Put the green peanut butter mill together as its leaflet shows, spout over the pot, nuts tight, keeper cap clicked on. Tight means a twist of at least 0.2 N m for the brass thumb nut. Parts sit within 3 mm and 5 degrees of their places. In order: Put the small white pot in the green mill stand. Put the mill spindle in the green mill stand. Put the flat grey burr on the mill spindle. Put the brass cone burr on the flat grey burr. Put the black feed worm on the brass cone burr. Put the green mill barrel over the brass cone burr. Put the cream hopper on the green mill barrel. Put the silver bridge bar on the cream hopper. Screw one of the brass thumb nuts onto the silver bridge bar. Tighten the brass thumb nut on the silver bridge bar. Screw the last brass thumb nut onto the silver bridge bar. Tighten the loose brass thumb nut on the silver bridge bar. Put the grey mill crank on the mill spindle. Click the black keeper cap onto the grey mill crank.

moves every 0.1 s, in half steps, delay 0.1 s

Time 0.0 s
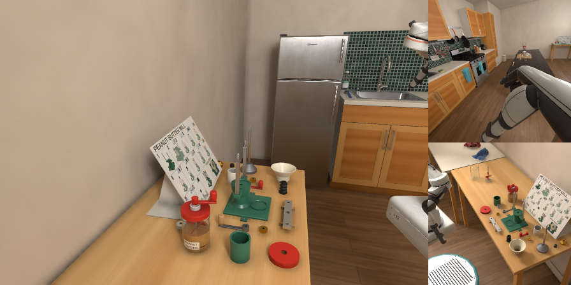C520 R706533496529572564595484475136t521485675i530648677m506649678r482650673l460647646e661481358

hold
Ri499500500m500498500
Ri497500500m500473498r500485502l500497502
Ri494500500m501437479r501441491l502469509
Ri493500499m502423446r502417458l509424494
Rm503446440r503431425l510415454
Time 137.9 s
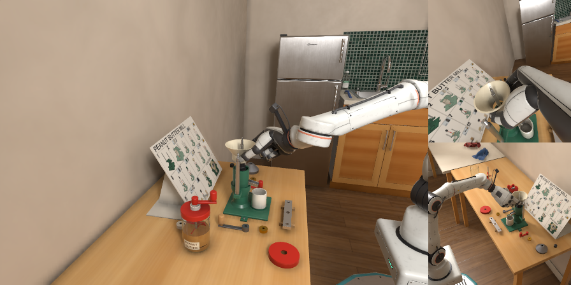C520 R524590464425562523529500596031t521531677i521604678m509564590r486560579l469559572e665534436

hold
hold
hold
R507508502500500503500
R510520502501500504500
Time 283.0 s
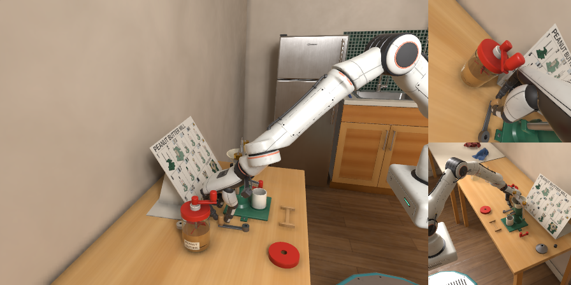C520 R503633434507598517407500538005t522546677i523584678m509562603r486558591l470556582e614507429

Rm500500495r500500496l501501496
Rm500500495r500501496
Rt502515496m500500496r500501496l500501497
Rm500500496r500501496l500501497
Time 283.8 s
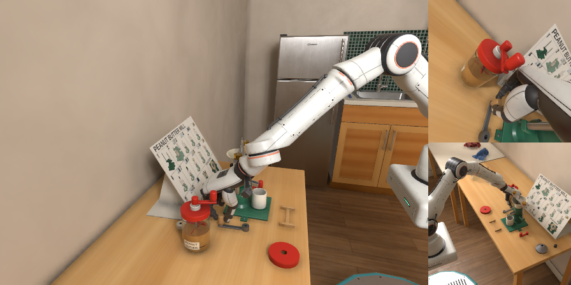C520 R503633434507598517407500538004t522547677i523584678m510562592r486559581l469559573e614507429

R501458501
R503440503m500502498r500502499
R501430507500504500500
R495422513500508500500
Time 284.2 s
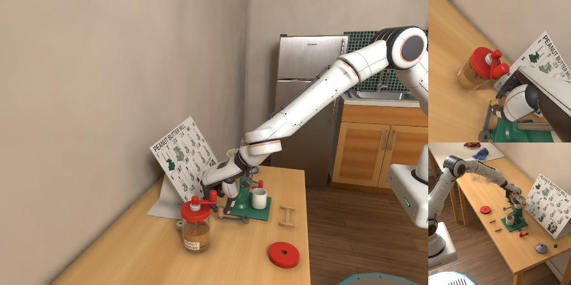C520 R503624434507598517407500538005t522547677i523584678m510564589r486561580l469559572e616504429

R491418517500512500500
R491416519500514497500
R489412521500514497500
R489412521501514499500
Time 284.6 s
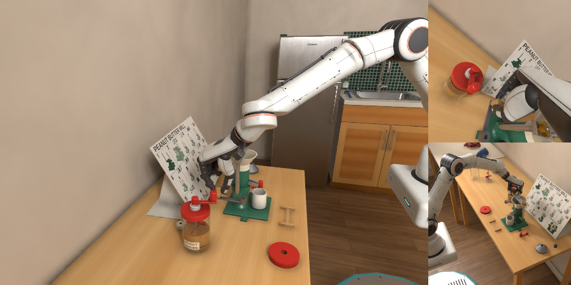C520 R500606438508598516411500546005t522547677i523584678m510564589r486561580l469559572e620499430

R491412522501514499500
R495408527501516499500
R496404534500518500500
R500404544500520500500
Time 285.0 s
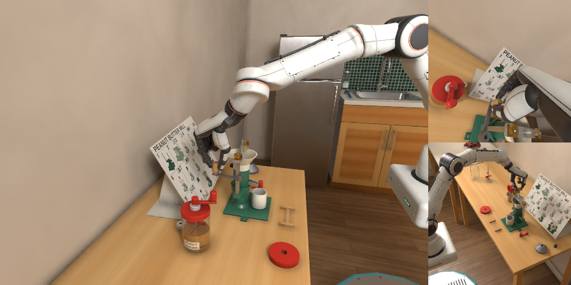C520 R499586443510598515417500556005t522547677i523584678m510564589r486561580l469559572e622497432

R505408553501522499500
R512418563501524499500
R521428573501526499500
R529440585500524500500
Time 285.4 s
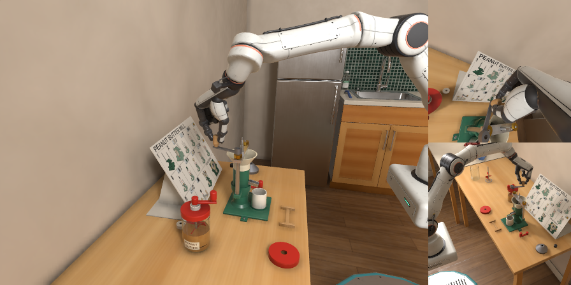C520 R500568455512598513428500570005t522547677i523584678m510564589r486561580l469559572e623496435

R535448591500522500500
R539456592500524500500
R537466588500526500500
R530486573501526499500
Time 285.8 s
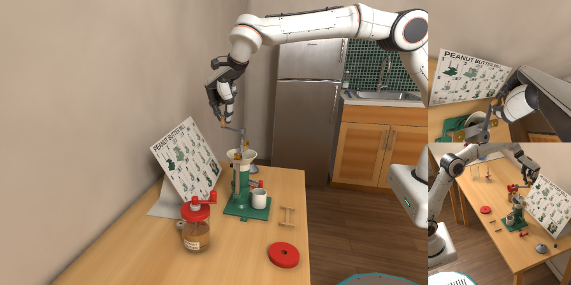C520 R507557474513599509442500582005t522547677i523584678m510564589r486561580l469559572e626493441

R521506552503526497500
R512526525503518497500
R504534507
R501524501
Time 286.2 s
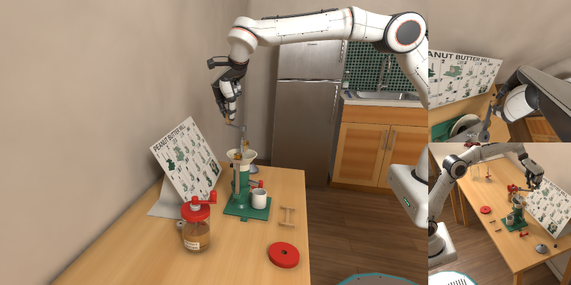C520 R511560483515599507455500590005t522547677i523584678m510564589r486561580l469559572e625495444

hold
hold
hold
R504498502t503515496
hold
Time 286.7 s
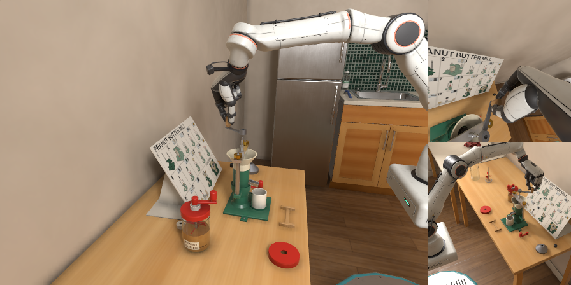C520 R511562483516598508455500590005t522547677i523584678m510564589r486561580l469559572e624495444

hold
hold
R503502500497502500500
R503508500497506500500
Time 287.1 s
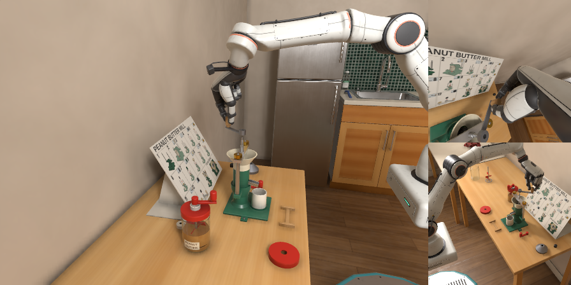C520 R511562483516598508455500589005t522547677i523584678m510564589r486561580l469559572e624495444

R501514501497506500500
R501518501
R504518502
R504514499503500503500
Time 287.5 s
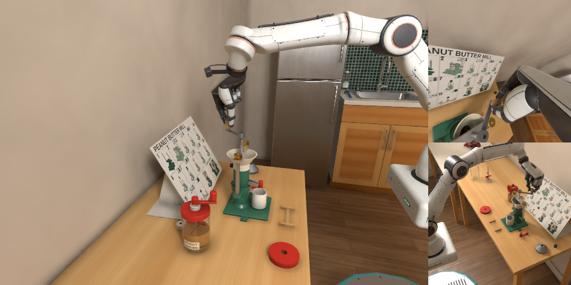C520 R511565483516598506458501591005t523547677i523584678m510564589r486561580l469559572e623496444

R504508499505500506500
R504502499507500505500
R504500499507500505500
R501500499507500505500
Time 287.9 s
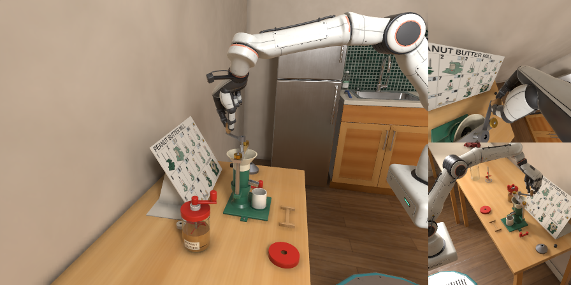C520 R511568483514599509458497591005t522547677i523584678m510564589r486561580l469559572e624495443

R503502500507500505500
R503502500506500503500
hold
R504498502501500501500
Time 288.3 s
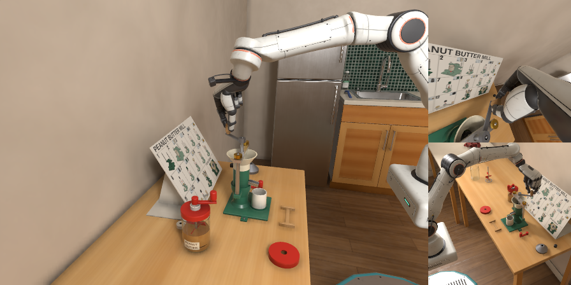C520 R511569482511598514458492591005t522547677i523584678m510564589r486561580l469559572e625494442

hold
hold
R501496501
hold
hold
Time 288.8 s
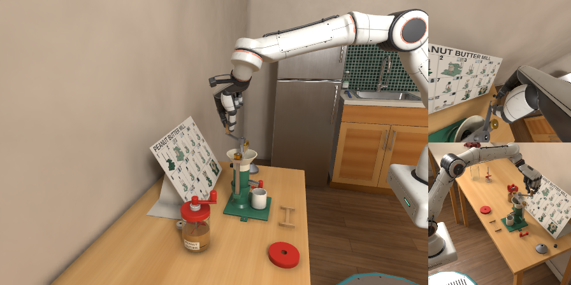C520 R511568482511598514458491591005t522547677i523584678m510564589r486561580l469559572e626493442

R503498503
hold
R507498507501508501500
R511498512501514501500
R512498510500516500500
R514498509500518500500
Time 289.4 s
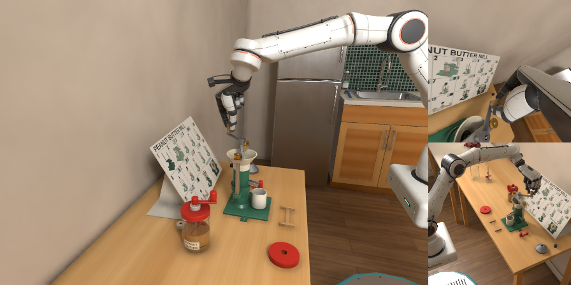C520 R513569483511598514465491593006t522547677i523584678m510564589r486561580l469559572e625494442

R514498506500518500500
R511498503500516500500
R511498506500516500500
R512500508501516499500
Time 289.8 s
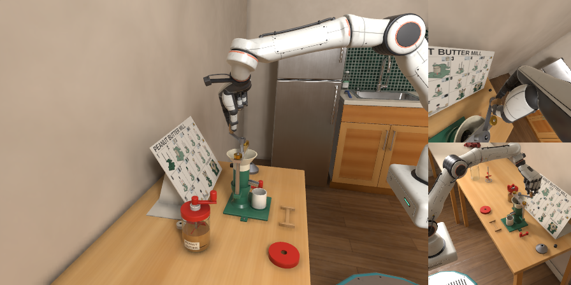C520 R515569484512599512477491597005t522547677i523584678m510564589r486561580l469559572e623496442

R515500511501516499500
R514498512500516500500
R512498508500516500500
R511498503501516499500
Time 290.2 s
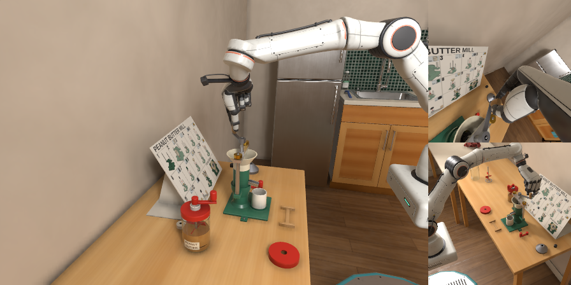C520 R517569485514599510489492599006t522547677i523584678m510564589r486561580l469559572e621498442

R513498502501518499500
R515498502501516499500
R517498504500516500500
R515498505500516500500
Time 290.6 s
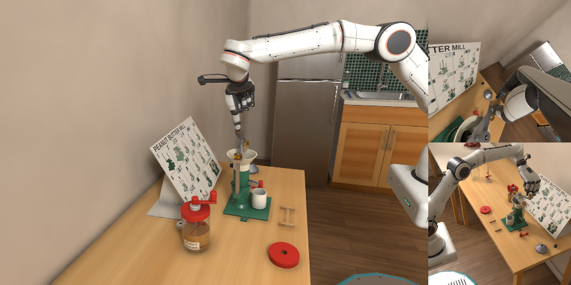C520 R520569486515598509501491600005t522547677i523584678m510564589r486561580l469559572e619500442

R512498508501516499500
R511500509501516499500
R511498506500516500500
R515498502500516500500
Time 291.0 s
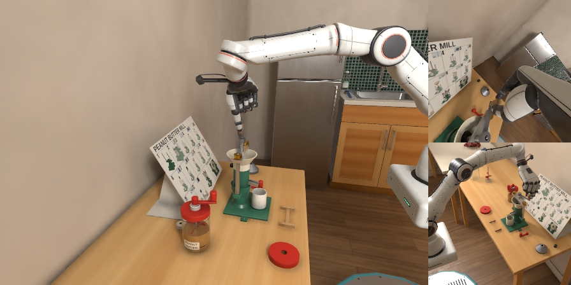C520 R522569486516598507513491599006t522547677i523584678m510564589r486561580l469559572e616503443

R517496501501516499500
R516498499500516497500
R513500502499518499500
R513500505500518500500
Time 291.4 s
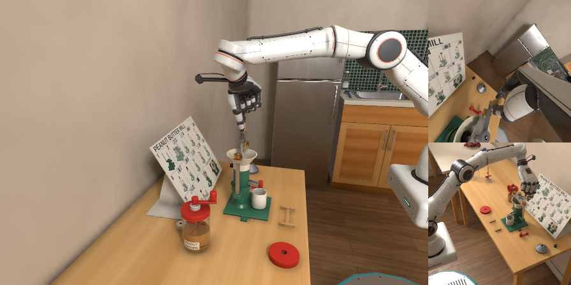C520 R525569486517598505526491596006t522547677i523584678m510564589r486561580l469559572e615505444

R515498505501516499500
R517498504501516499500
R517498504499516499500
R517498501499514499500
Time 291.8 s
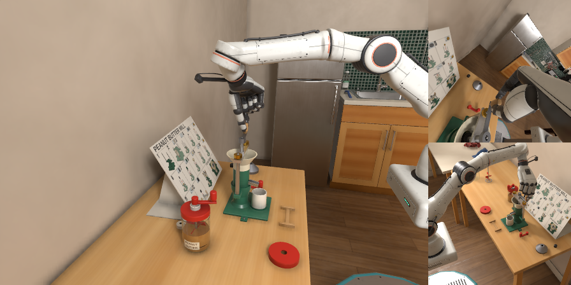C520 R527569486517599503538491592006t522547677i523584678m510564589r486561580l469559572e612508444

R510500499501510499500
R503502500
R503504503499502499500
R507502505499502499500
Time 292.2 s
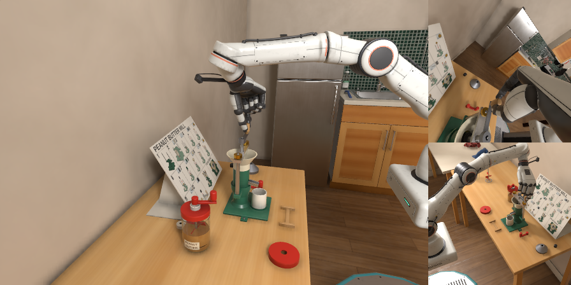C520 R528570485517598502543491590005t522547677i523584678m510564589r486561580l469559572e611510445

R508502503500502500500
R507500505
R506500503500502500500
R503500503
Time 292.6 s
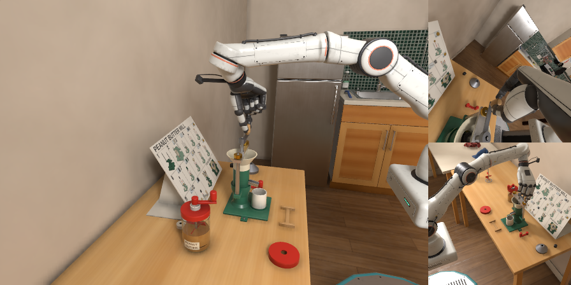C520 R529570485518598501545491589006t522547677i523584678m510564589r486561580l469559572e611510445

R503502500
R504502499503502500500
R506502500
R506502503500502500500
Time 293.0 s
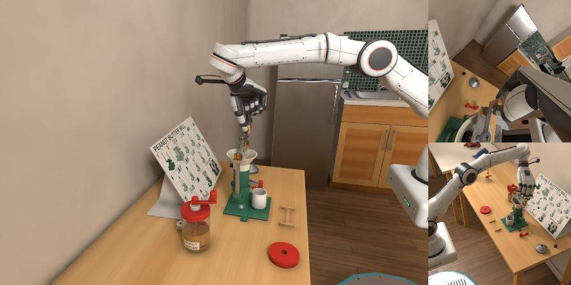C520 R529571485518598501546491588005t522547677i523584678m510564589r486561580l469559572e611510445

hold
R504502502500502500500
hold
hold
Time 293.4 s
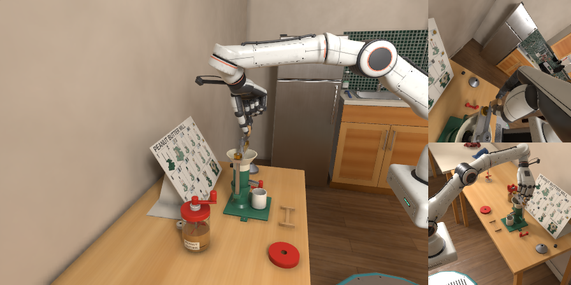C520 R530572485518598500547491588005t522547677i523584678m510564589r486561580l469559572e611511445

hold
hold
R503498503
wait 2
Rt502511497i501490497
Rt501504499i501497499
Rt500499500i500501500
Rt500499500i500501500
Rt500499500i499502500
Rt500498500i499502500
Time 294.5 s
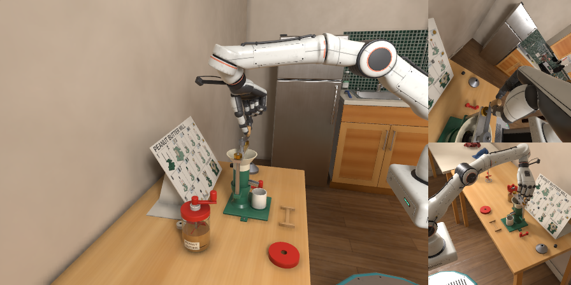C520 R530572485518598501547491588009t522544677i523586678m510564589r486561580l469559572e611511445

Rt500495500i499506500m500499502r500499502l500499502
Rt500492500i500508500m500500503r500500505
Rt500495500i500507500m499498510r500498505l501497507
Rm499499506r500497509l501499504
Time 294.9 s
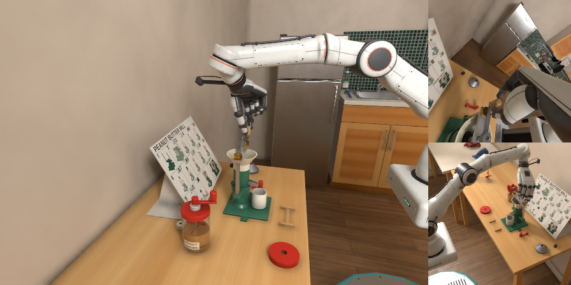C520 R530572485518598501547491588018t522538677i522593678m510563592r486560583l468558574e611511445

Ri499501500m499499510l501498507
Rm500500507r500499507l501499506
R503496500t500501500m500500507r500500503
R507486499r500500502
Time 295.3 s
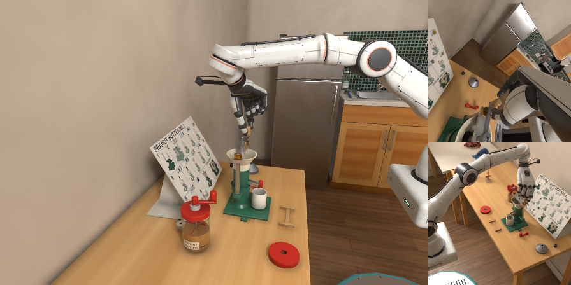C520 R530572485518598501547491588020t522537677i521596678m509561603r486557592l470556583e611511445

R513472496r500500501l500500501
R517460492
R522454491
R519462494
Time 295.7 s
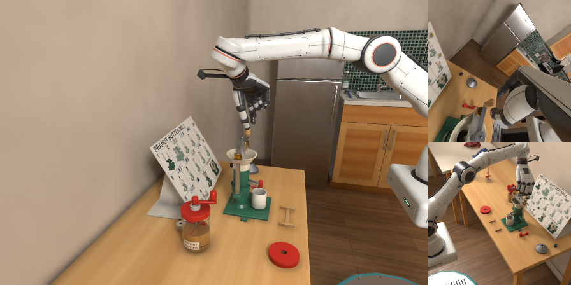C520 R532565484517598501547491588019t522538677i521596678m509561605r486557593l469555584e613508445

R514472495
R509486498
R506494500
hold
